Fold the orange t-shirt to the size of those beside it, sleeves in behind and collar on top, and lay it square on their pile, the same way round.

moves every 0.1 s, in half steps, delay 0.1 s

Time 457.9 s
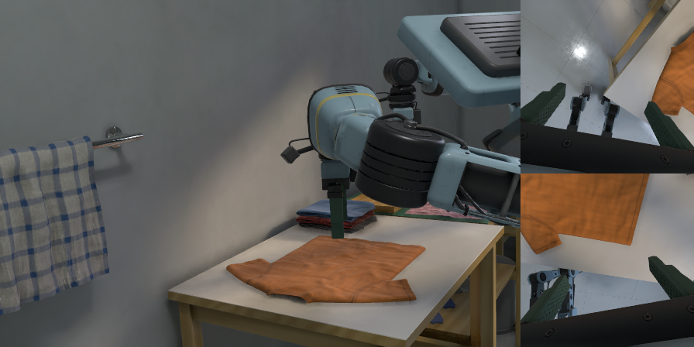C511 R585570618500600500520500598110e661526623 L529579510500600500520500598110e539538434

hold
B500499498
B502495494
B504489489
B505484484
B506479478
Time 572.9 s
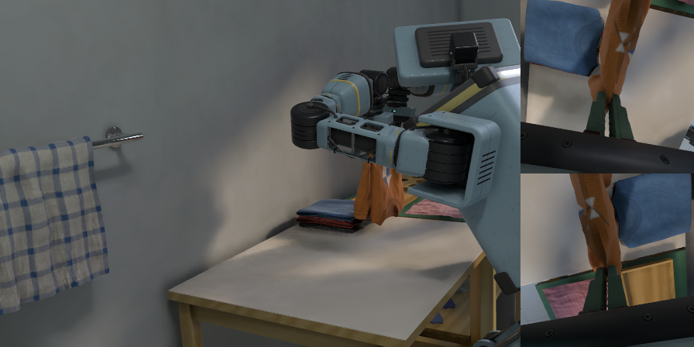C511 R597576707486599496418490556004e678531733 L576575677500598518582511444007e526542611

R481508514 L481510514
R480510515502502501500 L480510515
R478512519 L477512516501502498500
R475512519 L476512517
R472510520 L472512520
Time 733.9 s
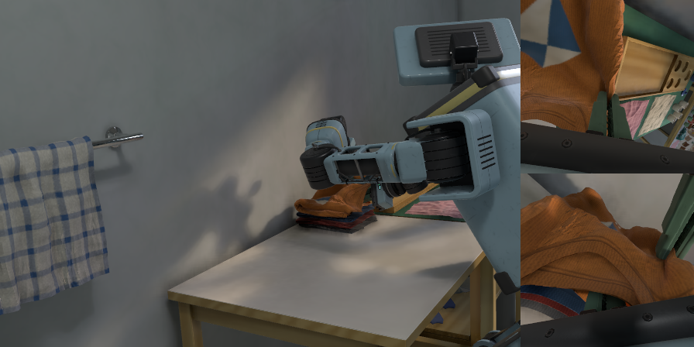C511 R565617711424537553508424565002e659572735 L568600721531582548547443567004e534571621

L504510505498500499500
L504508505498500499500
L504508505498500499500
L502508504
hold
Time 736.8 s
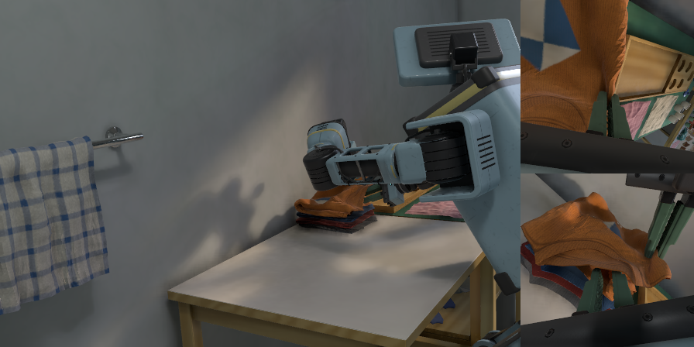C511 R573614706421538549505425566014e663570736 L569602723531583546547444568004e536572623

R519498486496492499500
R520498489496492499500
R517498490493490500500 L502500501499500502500
R518500491490488500500
R519498494486486500500e551484503 L502502501498500503500
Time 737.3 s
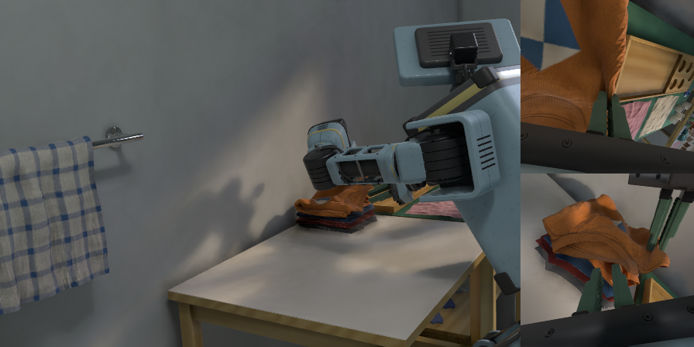C511 R578613703418541540498429570014e671570737 L570602723531583546547445568004e536571623

R519498496484484501500e561480503 L502504501497500505500
R521498498483484500500 L502504504498498506500
R522500500483486500500 L502506504498498506500
R521500502483486500500 L503506502497500505500
R519500504484484501500 L503506502497500505500
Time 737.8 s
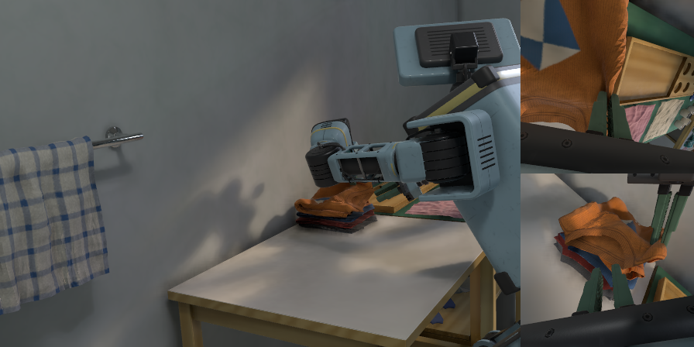C511 R584613702413546520487442580014e690565737 L570604723526586544550449570004e538570625

R517498507486484500500 L502506504498498506500
R516500509486486500500 L502506504498498506500
R515500510487490498500 L503508502494498508500
R515500510488492497500 L503510502489498512500
R514498512489492495500 L503510502488498514500e522476520
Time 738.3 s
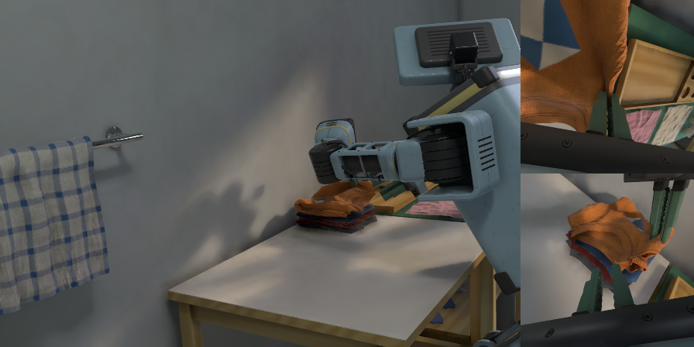C511 R589613705412548504477452585014e703562734 L571606724519590540552456573004e541568628

R515498513489492495500 L502510501490498515500
R515498513491494496500 L502510501491498513500
R514498515489494498503 L502512501491500513500
R514500515491494496500 L502512501491500513500
R513498513492494497504 L502512501492498512500
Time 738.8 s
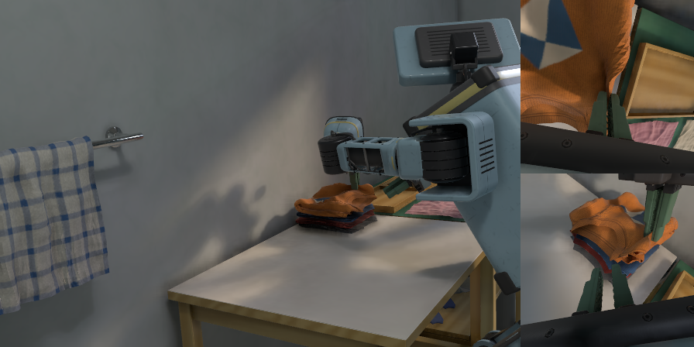C511 R593613708414551494470461587017e709557732 L572609725507595532556470577004e547564632

R513498513492494497500 L502512501492498512500
R511498515492494497500 L502512501492498512500
R510498514492496497500e505472496 L503512499493498510500
R510500514492496497500e502474497 L503512499493498507500
R509500511494496498500e502478497 L500510500493500507500
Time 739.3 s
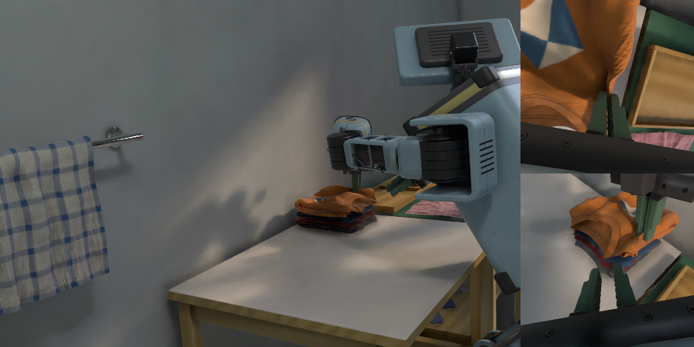C511 R595612712416553487466468588018e711552731 L572612725498597526557480580004e552563635

R508498510494496498500e502486497 L502508501494500508500
R505498506 L500506500
hold
hold
hold
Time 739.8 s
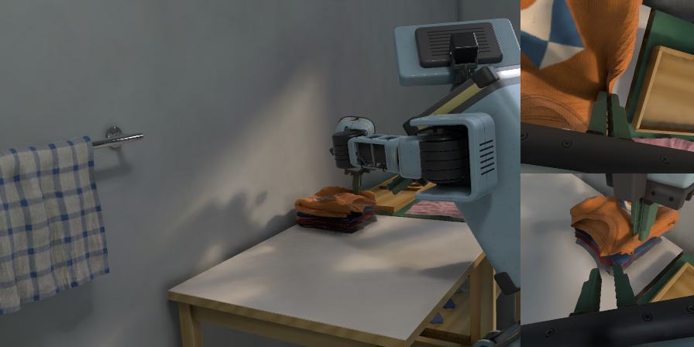C511 R597612714417553483464471589018e712548730 L572613725494597523557484580004e555563637

hold
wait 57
L500504500
L500508500
L502510501
L502510501
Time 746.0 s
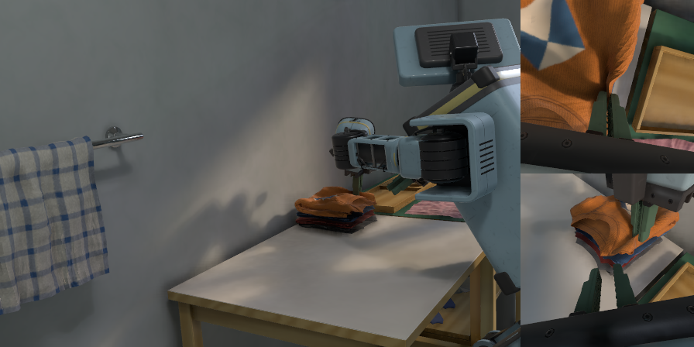C511 R597612714417553483464471589018e711548731 L572615725495597523557484580004e555564637

L500510500
L500510500
hold
hold
hold
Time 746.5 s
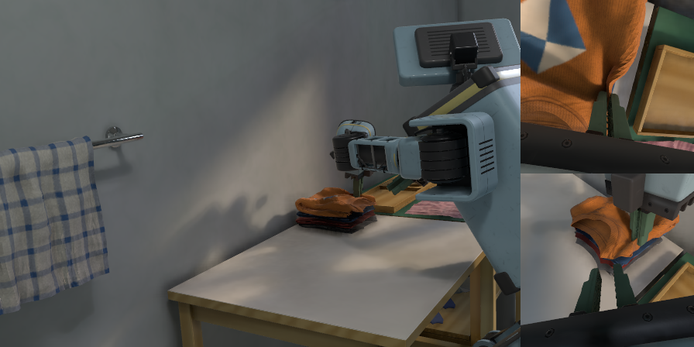C511 R597612714417553483464471589018e711548731 L573616725494597523557484580004e555564637

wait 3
L500500500500500500510
L500498500500500500518
hold
L498496499500500500504
L500490500
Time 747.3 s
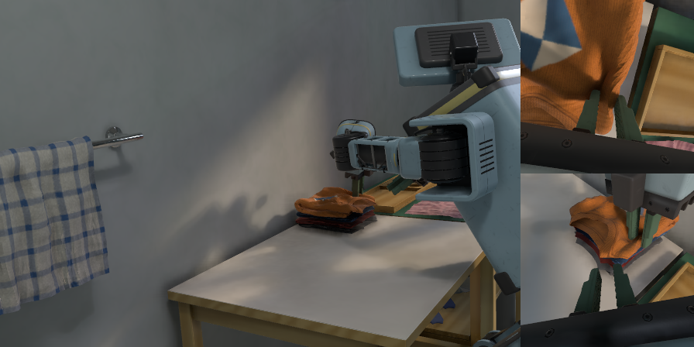C511 R597612714417553483464471589018e711548731 L573616725494597523557484580026e555564637

L500486500
L500486500
L500488500
L501488498501500498500
L503488499
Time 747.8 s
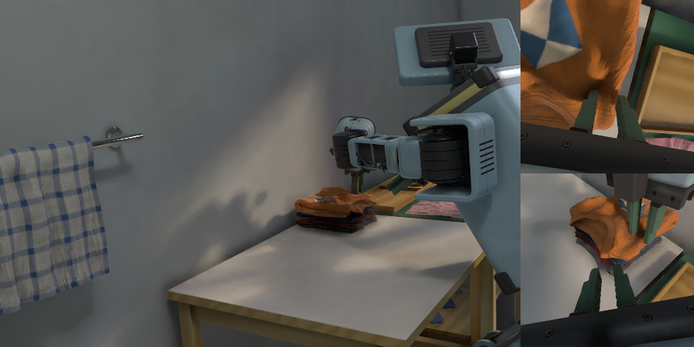C511 R597612714417553483464471589018e711548731 L572613725494597523557484580026e555563637

L501486498501500498500
L501486498
L501486498501500498500
L501486498502500497503
L499486497
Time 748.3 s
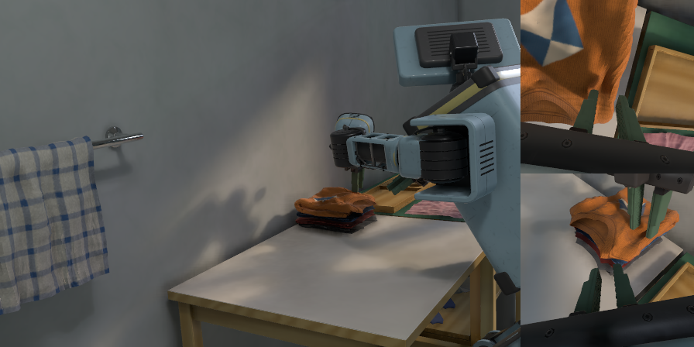C511 R597612714417553483464471589018e711548731 L573609724496597524557483580026e554561637

L499484497501500498500
L499484497501500498500
L498484499502502497500
R499500502499498497500 L497484498501508498500
R498498503501498496504 L496484495502514501503
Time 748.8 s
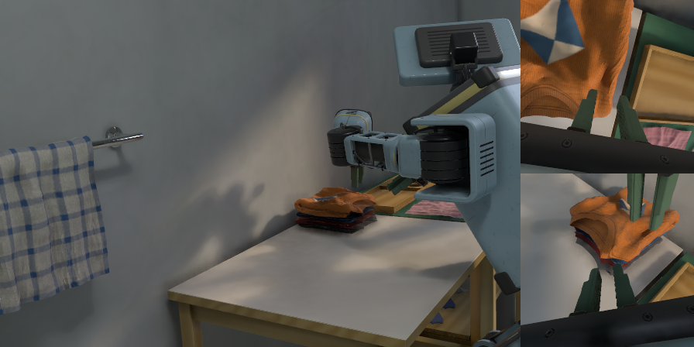C511 R597612714417553483464471589018e711548731 L573605724499597526558480579029e551560635

R500496507501496491500 L492482490502522501500
R500490510500494490506 L487482484502526501503
R498484513498494489500 L481482478502530501500
R498482518498494489505 L478484473503530502500
R495480521498494489500e501516503 L474484470502530504500
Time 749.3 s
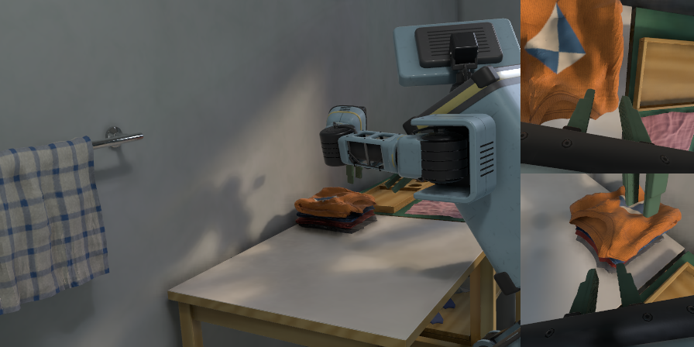C511 R597610716422559480458474587026e711547731 L570600720503596527572479566035e546559632

R494480520498494489504e492514504 L475486469501530503505
R494482520500494490500e487504505 L474488470501532503500
R489482516500492490504e483500508 L474492470501532503503
R485484514500490486500e470498511 L474492470502532504500
R482486512504490481505e462492513 L476496471501534506504
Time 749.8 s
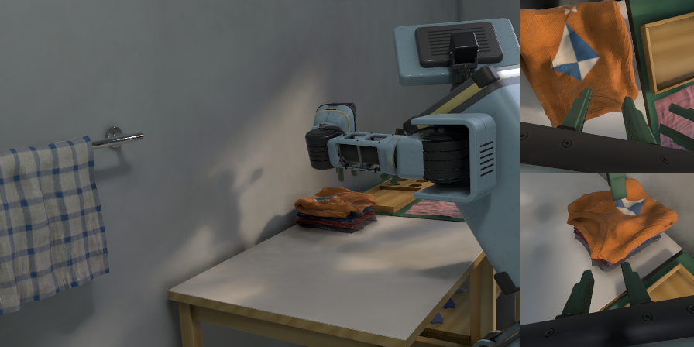C511 R595604721429566475451480585039e708549732 L563597712508596527589481542043e536559624

R477484513505488482500e450478512 L473496472500536507500
R475484515505488482505e444472510 L472498471500536507503
R473484515505488482500e443474509 L472496471500534507500
R473486515505488482504 L473498472500534507504
R473488515505490482500 L475498476500534507500
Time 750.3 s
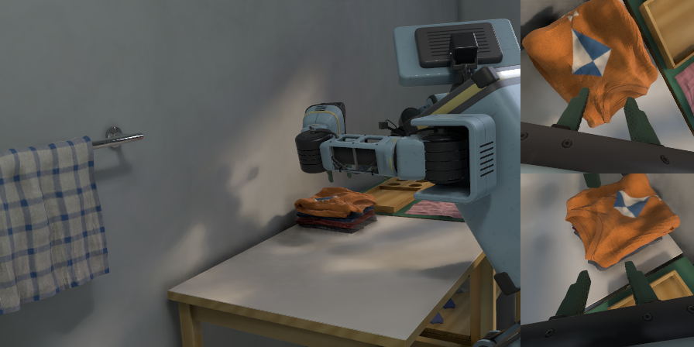C511 R589600725445578471439486578049e695544735 L556596704510596525599487511050e529559617

R474490514505490482503 L477500477500534507500
R475492512507490483500 L480498479500532507500
R476494510507490486503 L481500482500528507505
R476496510507490486500 L483500486499526504500
R477498509509490487500 L485502487499524504500
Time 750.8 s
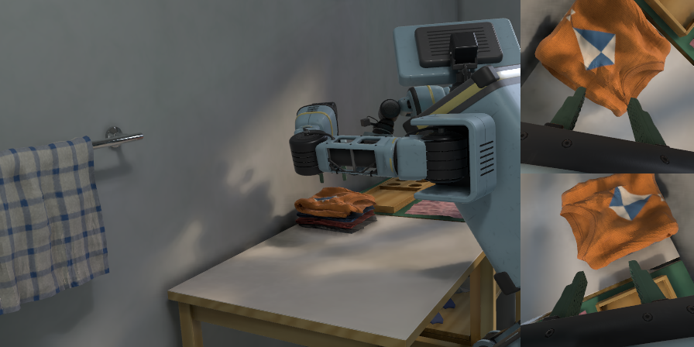C511 R581598729462588471429493570059e676538735 L549595698511597522597494478059e525560612

R478498507511490488500 L485502487499522504500
R479498505511492488503 L487502487499520504503
R479498505509492487500e450482488 L490502490501518503500
R479498505508492488500 L491502492501518503500e494494491
R481498504510492490500 L488502492499518504500
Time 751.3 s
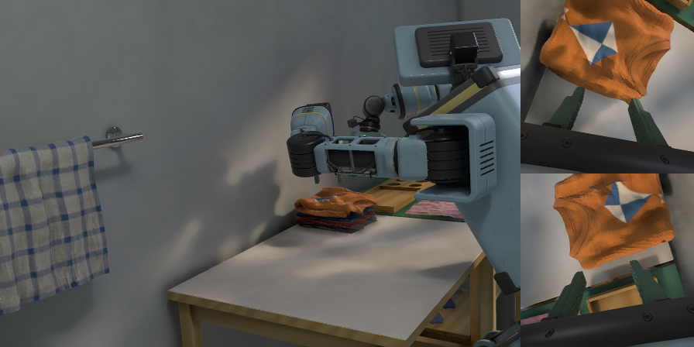C511 R576597730475594475423496564062e666535733 L546596695512597520592497461062e524560610

R482498502508494491500 L490500493499516504500
R482498502507494490500 L493502495501516503500
R484500501506494492503 L493502495501514503503
R486500500506494492500 L493504495499512502500
R487500501505496493500 L497502498499512502500
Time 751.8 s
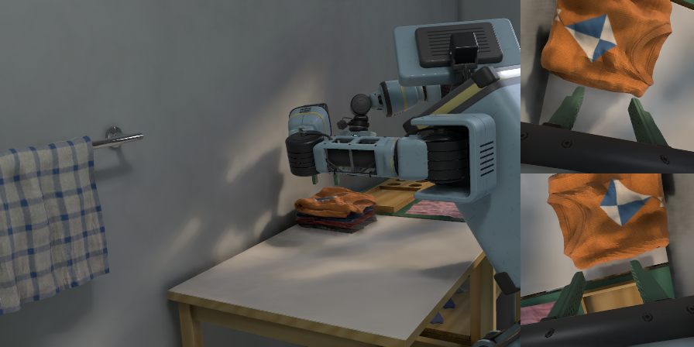C511 R571597731485597481419499559065e655533730 L544596694512598518585500448065e523559609

R492500502503498495500 L498502499
hold
L500500500
hold
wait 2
R501502498500500500504 L502502501500500500505
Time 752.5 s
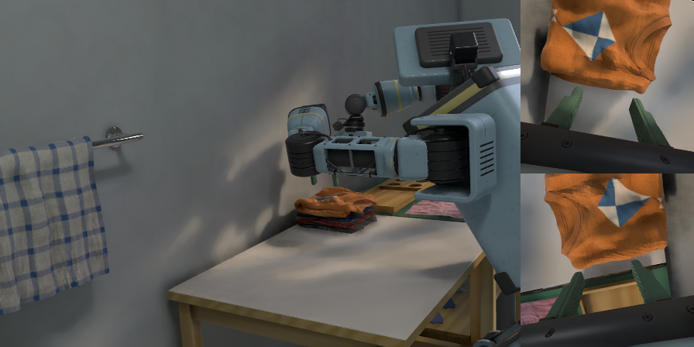C511 R569597731488598483418500557065e651533729 L543597693512598517582500443065e523559609

R499506497 L503506502
R498510496 L505510503
R496512495 L504510505
R497510493502498501506 L504510505499500502505
R499510494 L504510505
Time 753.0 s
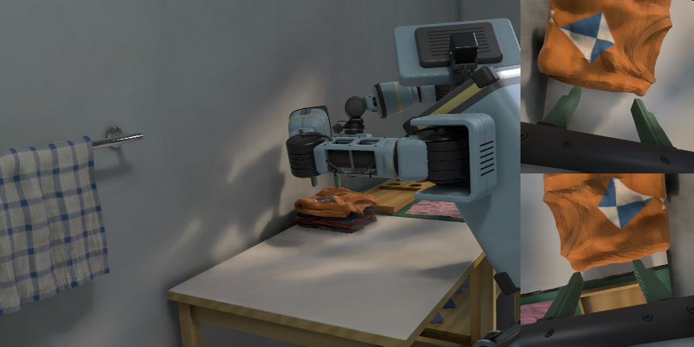C511 R569599730488598483418500557074e651534729 L544598694512598517582500443075e524560610

R499510497501500498500 L505510503
R498510496 L503510502
R496510495 L503510502
R499510494502500501504 L504508505500500500504
R499510494 L505508506
